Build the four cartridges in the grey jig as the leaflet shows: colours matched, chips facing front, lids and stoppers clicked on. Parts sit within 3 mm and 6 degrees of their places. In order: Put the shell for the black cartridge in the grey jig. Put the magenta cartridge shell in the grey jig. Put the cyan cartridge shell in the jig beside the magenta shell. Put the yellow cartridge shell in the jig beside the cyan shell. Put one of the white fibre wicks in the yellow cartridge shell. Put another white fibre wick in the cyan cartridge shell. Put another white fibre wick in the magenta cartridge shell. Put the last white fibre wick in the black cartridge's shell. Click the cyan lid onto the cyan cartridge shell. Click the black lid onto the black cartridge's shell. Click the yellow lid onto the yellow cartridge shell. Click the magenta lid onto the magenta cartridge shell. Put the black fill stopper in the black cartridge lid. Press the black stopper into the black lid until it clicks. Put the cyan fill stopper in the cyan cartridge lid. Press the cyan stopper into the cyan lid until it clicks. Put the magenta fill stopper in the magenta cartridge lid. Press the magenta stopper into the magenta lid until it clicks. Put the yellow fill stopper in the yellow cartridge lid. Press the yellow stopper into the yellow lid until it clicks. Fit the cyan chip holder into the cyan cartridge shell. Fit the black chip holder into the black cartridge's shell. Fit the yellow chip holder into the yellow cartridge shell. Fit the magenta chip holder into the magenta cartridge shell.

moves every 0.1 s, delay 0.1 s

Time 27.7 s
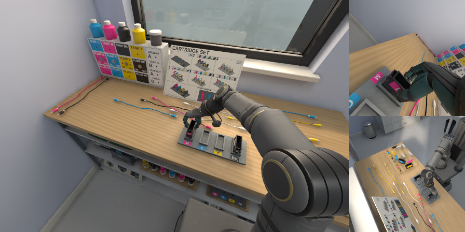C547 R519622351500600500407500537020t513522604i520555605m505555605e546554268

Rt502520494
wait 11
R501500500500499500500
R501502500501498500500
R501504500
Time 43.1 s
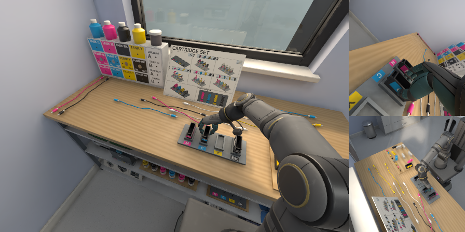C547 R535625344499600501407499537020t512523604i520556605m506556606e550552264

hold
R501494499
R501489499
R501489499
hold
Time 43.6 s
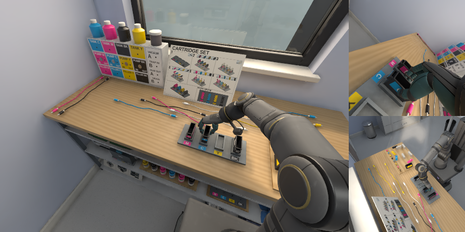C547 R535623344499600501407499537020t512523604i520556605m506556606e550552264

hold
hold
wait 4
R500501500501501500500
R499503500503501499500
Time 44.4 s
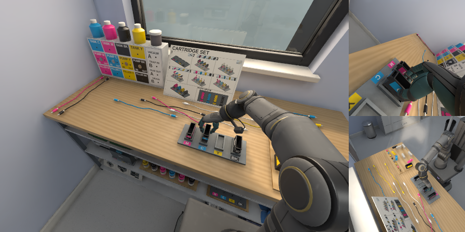C547 R535622344499600501407499537020t512523604i521556605m506556606e550552263

R499504500504501499500
R500506500503501499500
R500507500
R501507500
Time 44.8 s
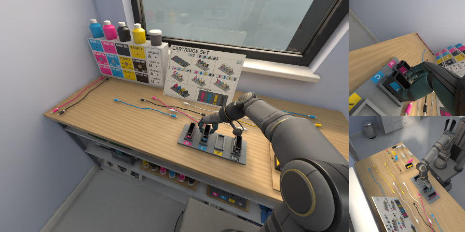C547 R535623344500600504407499538020t512523604i521556605m506556606e549552262

R501507500
R501507500
R501508500
R500506500
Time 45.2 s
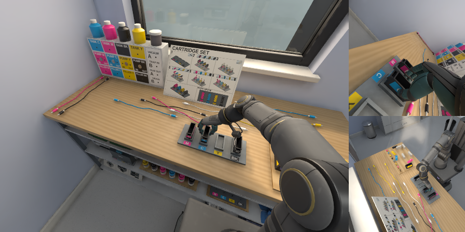C547 R535625344500600504408499538020t512523604i521556605m506556606e550552262

R500504500
hold
hold
hold
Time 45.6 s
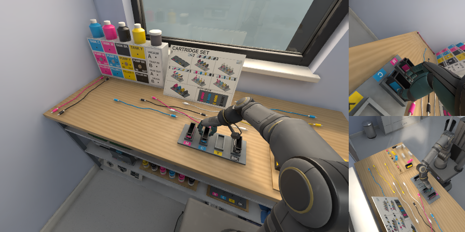C547 R535627344500600504408499538021t512522605i520556605m506556606e550552263

hold
Rt502511497i499495499m500494498
R501499500t501500500i500499500m500499500
Rt500499500i500501500m500501500
Rt500499500i500502500m500502500
Rt500499500i500503500m500503500
Rt500498500i500503500m500503500
Rt500493500i500507500m500507500
Rt500494500i500505500m499506499
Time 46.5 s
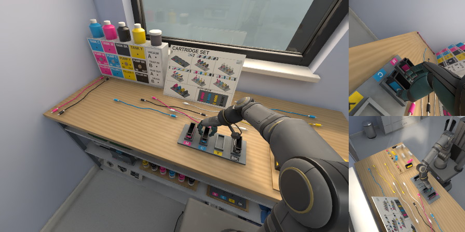C547 R535627344500600504408499538026t512520605i521559605m506559606e550552263

Rt500496500m499504499
Ri499501500
hold
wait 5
R501495500
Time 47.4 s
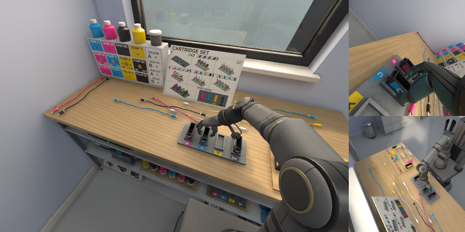C547 R535627344500600504408499538037t512514605i520564605m506564605e550552263

R501486500
R510477496
R527473489
R547475481499501500500
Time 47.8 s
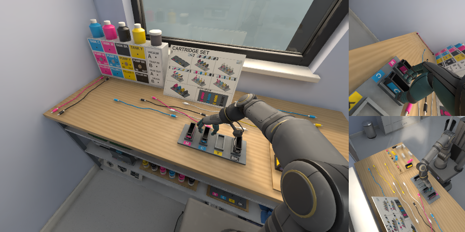C547 R536622343500600504408499538037t512514605i520564605m506564605e549551262

R562481474
R572488470498502500500
R577494468498502500500
R578497467498502500500
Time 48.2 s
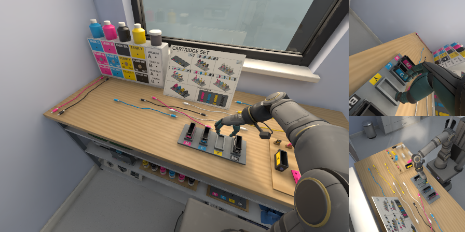C547 R555616336500600504408499540037t512514605i520564605m506564605e551550257

R579499466498502500500
R579500466498502500500
R579502465498502500500
R577504467498502500500
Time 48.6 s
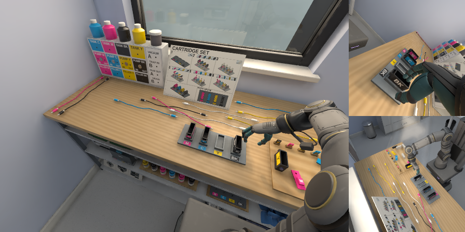C547 R580616325500600502409499542037t512514605i520564605m506564605e555551258

R572506468498502500500
R560509474
R543513481
R525513489
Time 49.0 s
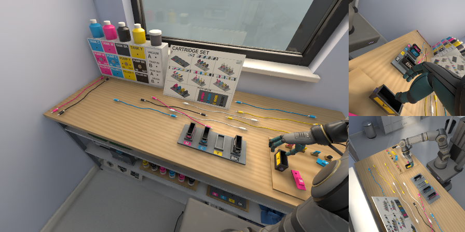C547 R601618315500600501410499543037t512514605i520564605m506564605e563554262

R512510495
R505505498
hold
hold
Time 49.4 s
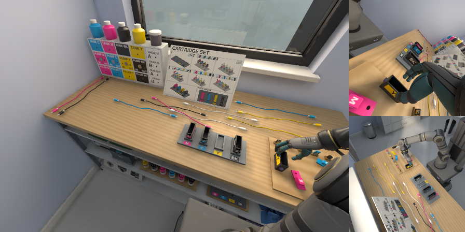C547 R606621313500600500410500543037t512514605i520564605m506564605e567556264

hold
hold
R500508501
R500515501
R500519500
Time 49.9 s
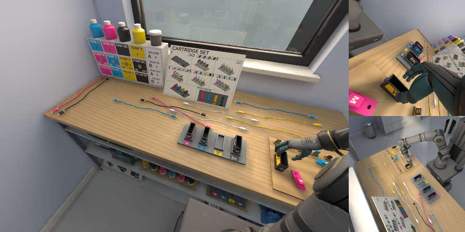C547 R606622313500600500410500543037t512514605i520564605m506564605e567556264

R500517500
R500511500
hold
hold
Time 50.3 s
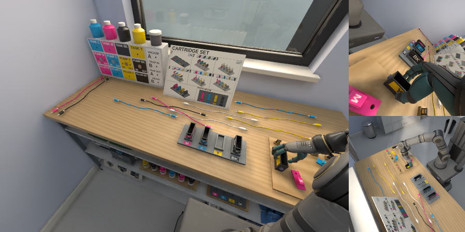C547 R606627313500600500410500543037t512514605i520564605m506564605e568556265

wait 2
Rt500504500i500497500m500497500
Rt500506500i500495500m500495500
Ri500495500
Rt500506500i500494500m500495500
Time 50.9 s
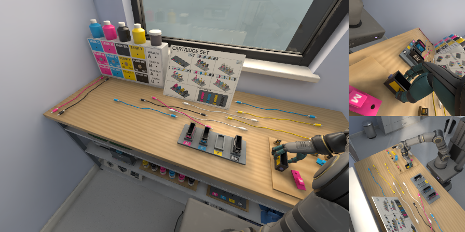C547 R606628313500600500410500543032t512517605i520562605m505562605e568556265

Rt500505500i500494500m500495500
Rt500505500i500494500m500495500
Rt501500500i500499500m500495500
Rt501506498i500497499m500498499
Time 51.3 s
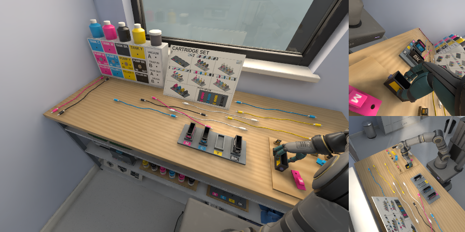C547 R606627313500600500410500543023t512521605i520556606m506557605e568556265

Rt502514496i499494498m500496498
Rt502522493i499490497m499493497
R501498500t502521493i499489496m499491496
R501491500t502521493
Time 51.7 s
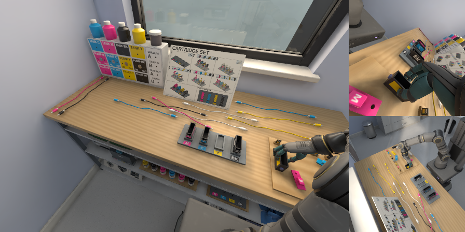C547 R606627313500600500410500543021t513522604i520556606m506556605e568556265

R500481500500502500500
R495472502500510500500i498489497
R490466505500520500500
R485469507500529500500
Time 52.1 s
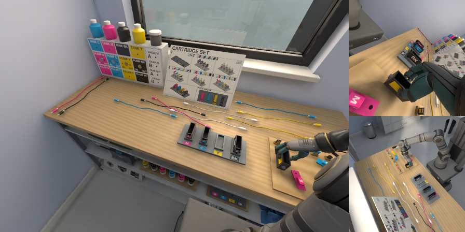C547 R606623313500600500411500546020t513523604i520556605m505556605e566556264

R481476509500536501500
R479483510500539501500
R478487510500541501500
R477490510500542500500
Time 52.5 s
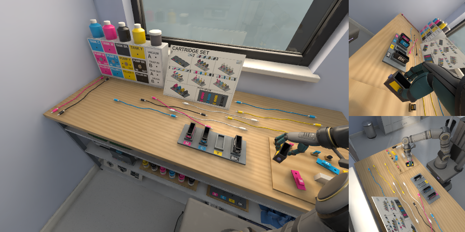C547 R600615316500600500433500574020t513523604i520556605m505556605e558551255

R476492511501542500500
R475494511501542500500
R475495511501542500500
R475496511500542500500
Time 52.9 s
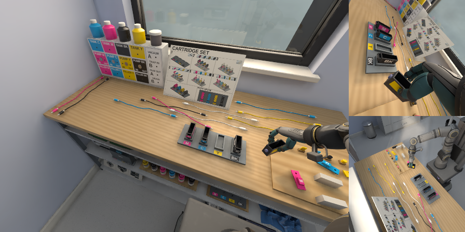C547 R593612319500600499473501596020t513523604i520556605m505556605e548549242

R476497512501542500500
R476497512501542500500
R475498512501541500500
R475498512501542500500
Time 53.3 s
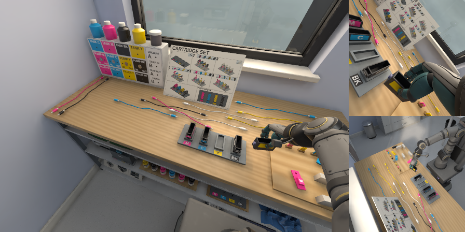C547 R585611323500600499518501598020t513523604i520556605m505556605e539550234

R475499512501542500500
R476500512501542500500t501520494
R476500512501542500500
R475501513500542500500
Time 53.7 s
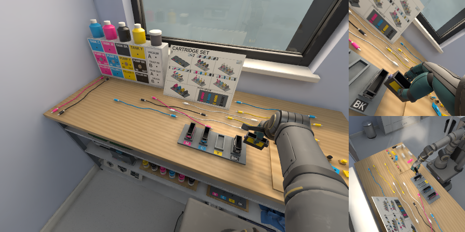C547 R577611326500600500560500580020t513523604i520556605m505556605e529552235

R475501513500542500500
R475501512500542500500e482506531
R475501512501542500500e483507534
R475502512501542500500e483509538
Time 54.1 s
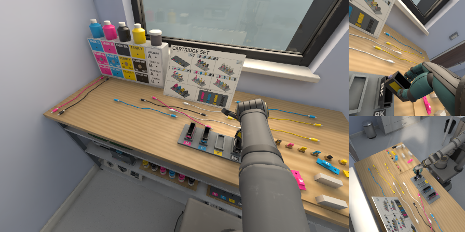C547 R569611330500600499589501546020t512523604i520555605m505556605e522553242

R475502512500542500500e481513542
R475503512500542500500e478519546
R475506512500541500500e477524547
R473514512500536500500
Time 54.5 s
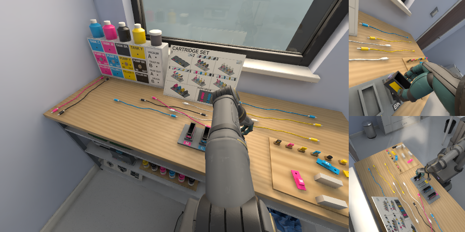C547 R561611334500600500600500501020t512523604i520555605m505556605e516557255

R473522512499529501500
R480527509499518501500
R490527505
R497520502500504500500
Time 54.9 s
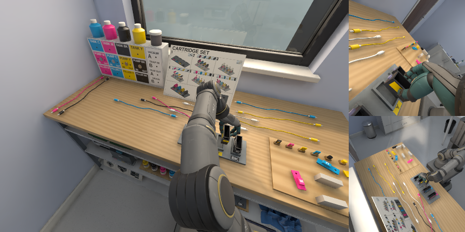C547 R553616337500600500594500467020t512523604i520555605m505556605e509565267

hold
hold
hold
hold
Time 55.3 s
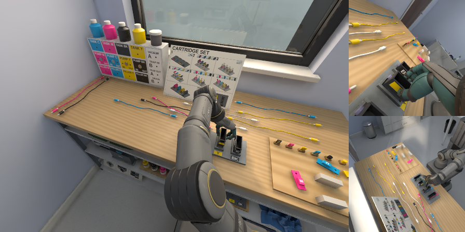C547 R552621338500600500593500463020t512523604i520555605m505556605e508568269

hold
Rt505520494
hold
hold
Rt503520493m500492497
